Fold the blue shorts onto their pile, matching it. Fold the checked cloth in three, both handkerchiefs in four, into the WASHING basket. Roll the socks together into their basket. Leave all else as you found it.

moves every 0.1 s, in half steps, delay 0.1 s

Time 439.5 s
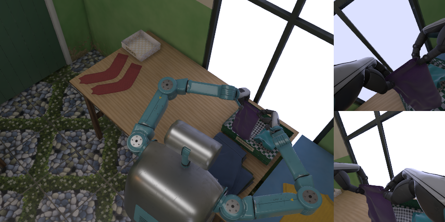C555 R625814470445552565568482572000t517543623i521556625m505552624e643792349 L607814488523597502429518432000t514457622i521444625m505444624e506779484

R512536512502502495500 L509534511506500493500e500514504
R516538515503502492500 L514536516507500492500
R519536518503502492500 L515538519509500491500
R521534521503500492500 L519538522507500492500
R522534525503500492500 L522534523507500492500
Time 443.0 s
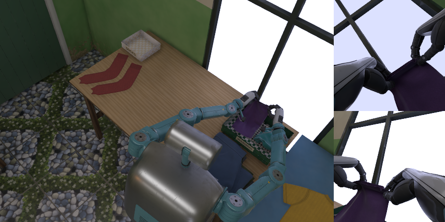C555 R656848503482553583551433554000t516543623i521556625m505552624e626825386 L638847521563566540451574454000t514457622i521444625m505444624e530819464

hold
hold
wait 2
R498506496498500501500 L497506499498500501500
R495514494495500504500 L494514496495500504500
R493520490493498510500 L492518493494500507500
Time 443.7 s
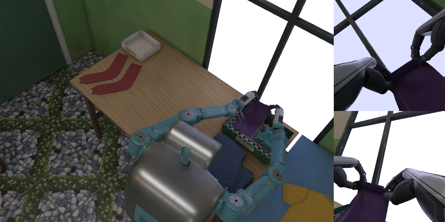C555 R656848503482554582552434555000t516543623i521556625m505552624e626826385 L637849520563567540451574453000t514457622i521444625m505444624e529819465

R490522487492498512500 L489520490493500508500
R485518483492498510500 L484516485491500509500
R482514480490498511500 L480512481492500510500
R480508476489500509500 L478508477490500511500e472480535
R477504473487500510500 L478506475490500511500
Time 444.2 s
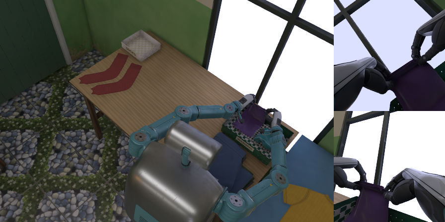C555 R652853498475558578557444560000t517543623i521556625m505552624e630825379 L633853516557574535446566448000t514457622i521444625m505444624e522818473

R477506473487500510500 L476504476490500511500
R478506475488500508500 L476506476490500511500
R476508476488502508500 L477508478489500509500
R478510475489502505500 L477510478491500509500
R478512477489502505500 L479512479493502508500
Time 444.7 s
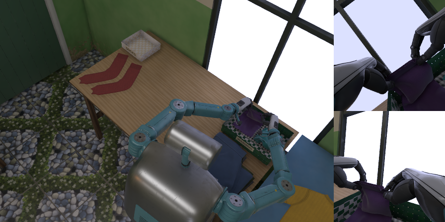C555 R645855492471564571562456565000t517543623i521556625m505552624e634825371 L627855509550582528440556442000t514457622i521444625m505444624e516815479

R479514479489500505500e510490482 L480514481493502508500
R482518480489500505500e509490485 L480516481493500508500
R483516482491502504500e507494486 L483516482493500508500
R486514484493502503500e506498489 L487514486494500507500
R491510489495500503500e503498492 L490510492495500504500
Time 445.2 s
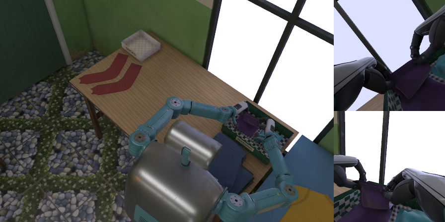C555 R640859486470569566565464567000t517543623i521556625m505552624e636824366 L622859504544587522436547439000t514457622i521444625m505444624e513814481

R495506494 L494506496
hold
hold
hold
R498502496 L496502495
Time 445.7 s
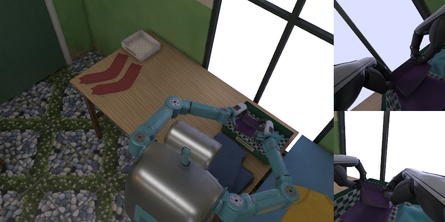C555 R639861485469570565565466568000t517543623i521556625m505552624e636824366 L621861503543588521436546439000t514457622i521444625m505444624e513814481

R495504494497500499500 L492504493
R491508489 L488508488499500503500e494496505
R490510487 L484510485e492496506
R489514485498502501500 L484512483
R487516486 L484516483498500501500
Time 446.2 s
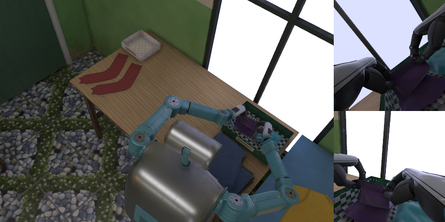C555 R636863482469571564565467568000t517543623i521556625m505552624e636826363 L618863499542589520435545439000t514457622i521444625m505444624e510815483

R487518486497500499500 L485520487
R489520485496500500500 L487520486499500503500
R491520489 L488520488
R491520491497500499500 L490520492498500501500
R492518493497500499500 L493518494498500501500
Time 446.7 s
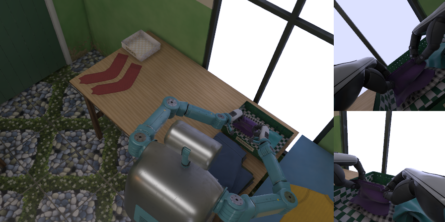C555 R633868479470572562565468569000t517543623i521556625m505552624e635830361 L614868496541589519435543438000t514457622i521444625m505444624e508818483

R495514494 L494514496
R498508496 L497508497
hold
hold
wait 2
R502490499 L501490502
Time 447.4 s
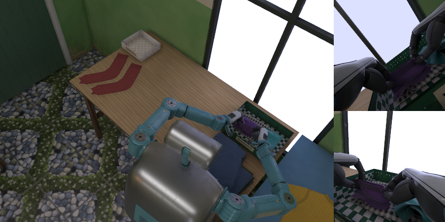C555 R632870478470573561565469569000t517543623i521556625m505552624e634831360 L614870495540590519434543438000t514457622i521444625m505444624e508819483

R502482499501500502500 L501480502
R503472501 L503472505e503476505
R503466503501500502500 L506466508
R507462506502498504500 L509462509
R510462507503498503500 L509462511
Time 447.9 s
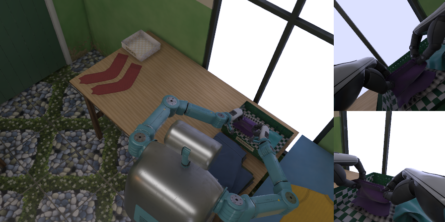C555 R633863479468572562566469569000t517543623i521556625m505552624e636827360 L615863497540590519434543438000t514457622i521444625m505444624e508814484

R511462510506498499500 L513462514501500497500
R515466513507498497500 L515464517505500496500
R519466518509498496500 L518466520506500495500
R521468521510500498500 L522468523507500492500
R525470526510500498500 L522472525507500492500
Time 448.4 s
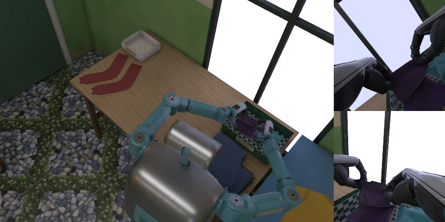C555 R637854483468568567564463568000t517543623i521556625m505552624e637823363 L619853501544587523436548440000t514457622i521444625m505444624e511811483

R528474527509498496500 L523476527507500492500
R528480527510498493500 L524480529507500492500e517496490
R528486527510500493500 L526486528508500490500e519500489
R529490529509500491500 L526490528510500489500
R529492530511500491500 L527494529512500488500
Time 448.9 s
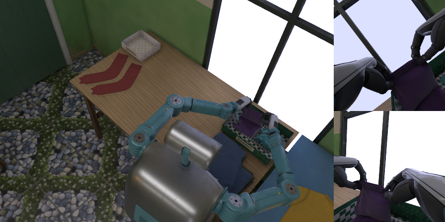C555 R644849490471564571561455565000t517543623i521556625m505552624e636821368 L626849508550582528440556443000t514457622i521444625m505444624e514810481

R529494530513500490500 L528494531512500488500
R529496529512502488500 L529498530511500486500
R529502530510502489500 L529504530511500486500
R529510530508502488500 L528510531510500489500
R525516526508504488500 L523520527509500491500
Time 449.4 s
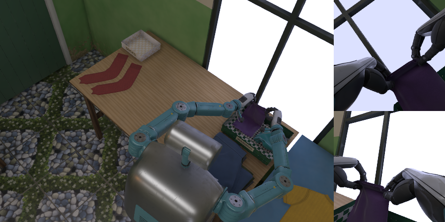C555 R653848499478559578556442560000t517543623i521556625m505552624e631823380 L634848517559572536447568450000t514457622i521444625m505444624e523817472

R519526518506504489500 L517528518507500492500
R510534508501504493500 L508536507
R503532501497504497500 L500538500500498500500
R496528495496504500500 L496532495
R495522494496504500500 L495522494498500501500
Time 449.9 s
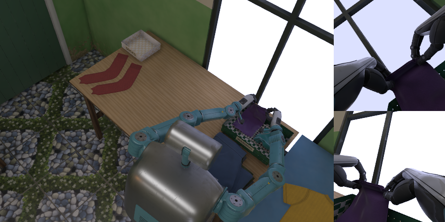C555 R655856502483559579554439558000t517543623i521556625m505552624e626828385 L637856519561570539449571452000t514457622i521444625m505444624e531822462

L495512498
hold
hold
hold
R497504495496500502500 L496504495499500503500
R491506491495500504500 L491506491497500503500
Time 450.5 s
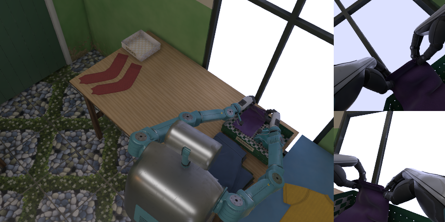C555 R654858501484560578555440558000t517543623i521556625m505552624e626829384 L636857519560570538449571451000t514457622i521444625m505444624e529823464

R489508485494498507500 L485508487494500505500
R485510483493498510500 L484510483493500508500
R482512480493500510500 L480510481492500510500
R478514477492500510500 L477512478490500511500e471486533
R480512476491498509500 L476512476491500509500
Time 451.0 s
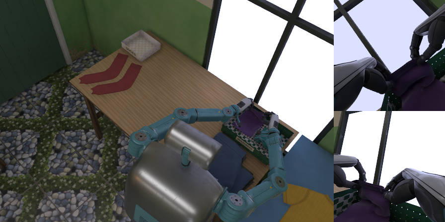C555 R651860497479563575558446561000t517543623i521556625m505552624e628830379 L632860515556575535445565448000t514457622i521444625m505444624e522823471

R480510476493498508500 L476510476491500509500
R478510475493500508500 L478510477492500510500
R478510475493500508500 L478510477492502510500
R478510477492500506500 L476510476491500509500
R478512477492500506500e511494477 L476510476491500509500
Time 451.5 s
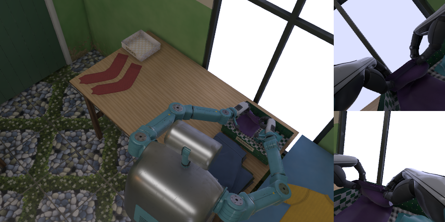C555 R644863490474567570562456565000t517543623i521556625m505552624e632831370 L625863507549583527439555443000t515457622i521444625m505444624e515821478

R478512475492500506500e511494477 L477510478493500508500
R480510476492500506500e510498478 L478510477494500507500
R481512478492500506500 L479510479494500507500
R482510480492500506500 L481510482494500507500e489490509
R485508483494500505500 L484508485494500505500
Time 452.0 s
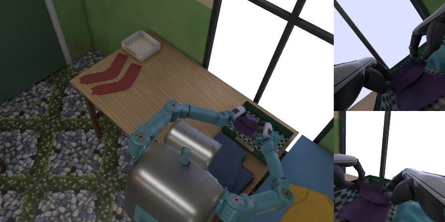C555 R639866485471570565564463567000t517543623i521556625m505552624e633831366 L620866502544587523436548439000t515457622i521444625m505444624e511821480

R490506487495500503500 L488506488495500504500
R495504494 L493504494
R499502498
hold
hold
R499502498498500501500 L497502499498500501500
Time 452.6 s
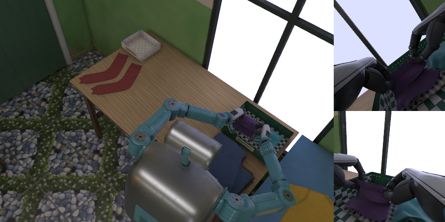C555 R636868482470572563565467569000t517543623i521556625m505552624e634831363 L617867499541589520435544438000t515457622i521444625m505444624e510819482

R497504495 L497504497
R495506494496500502500 L493506494497500503500
R494510492494502501500 L492508493495500504500
R493510490494502501500 L491510491494500505500
R491512489492502502500 L491512491494500507500
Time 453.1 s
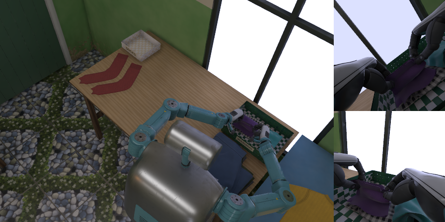C555 R635869481469573561566470569000t517543623i521556625m505552624e634831363 L616869497539591517434540437000t515457622i521444625m505444624e509819482

R491512491492500502500 L491512491494500507500
R494510492493500503500 L492510493494500507500
R495508494493500503500 L493510494494500505500
R496508495495500503500 L496506495
R498504496496500502500 L497504499499500503500
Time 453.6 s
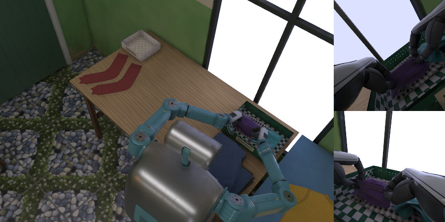C555 R633872478468576556567476571000t517543623i521556625m505552624e635830362 L614872495534593513432534435000t515457622i521444625m505444624e509819482

hold
hold
hold
hold
L500498500
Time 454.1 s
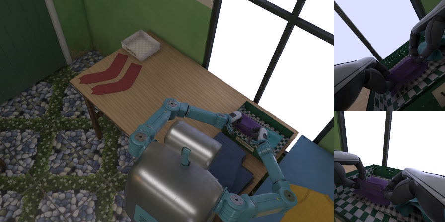C555 R632873478467577555567478571000t517543623i521556625m505552624e635830362 L613873495533594513432533435000t515457622i521444625m505444624e509819482

hold
Rt501513495i499488496m500498499 Lt503487494i499513495
Rt500510496i499490496m500499499 L498498501498500501500t502489496i499511496m500503499
R500498500498502501500t500508497i499491497m500499500 L498498501496500502500t502490496
R500498500494502501500t500505498i499493498m500501500 L500498500497500503500t502494498i500508497m500502499
R499498498492500502500t499498500i500499499m500504501 L500498500495500504500t501502500i500501499m500499500
R498498496493500503500t499491501i500504500m500507501 L499498498495502504500t501509502i500496500m500496501
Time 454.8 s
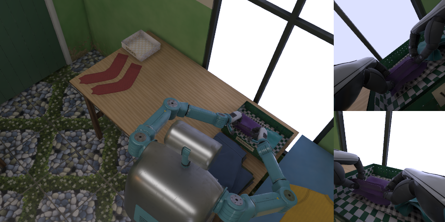C555 R632873478467579552568481571000t516542623i521556625m505554624e635828363 L613873495530595510431529434000t515457623i521444625m504444624e510818482

R498496496493500503500t499492502i500503500m500505501 L499498498494502505500t500509502
R497498499493500503500t499489502i500508501m500507501 L498498496494500505500t500512502i500492501m500493501
R497500499492500502500t500495501i500504500m500503500 L498498496494500507500t500505500i500497500m500497500
R497498499492500502500t500494500i500506500m500506500 L498498496494500507500t500506500i500494500m500494500
R497496497493500503500t500499500i500501500m500501500 L499498498494500505500t500501500i500499500m500498500
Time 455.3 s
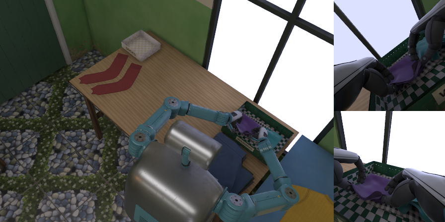C555 R632872477465581547568487572017t515531625i521563625m505562625e636825364 L612872494525597505429522433017t515469624i521437625m504437625e511816482

R497498497493500503500t500495500i500505500m500506500 L499498498494500505500t500506500i500494500m500494500
R499500498495500503500t500498500i500502500m500502500 L499498498496500506500t500503500i500498500m500498500
R499500498495500503500t500495500i500505500m500505500 L499498498497500503500t500505500i500495500m500496500e504488500
L497500499497500503500
R498498501498500501500
